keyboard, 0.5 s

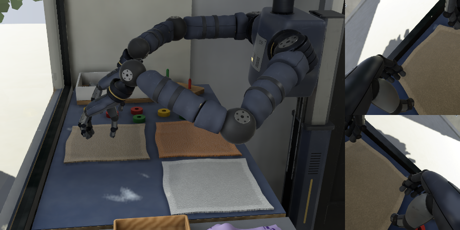R -204 529 1264, 1 100 -1, -97 0 -22, 50, tips 15 14 124, 21 79 125, 4 79 125, -12 80 122, -28 82 109. L -204 528 1079, 0 100 2, 99 0 -16, 49, tips 15 -15 124, 21 -79 125, 4 -79 125, -13 -79 122, -27 -81 109. Base. Camera 1544, 0 40 92, 100 -1 0

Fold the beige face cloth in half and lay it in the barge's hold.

R> a9 f6 q5 x1 L> d8 f6 q3
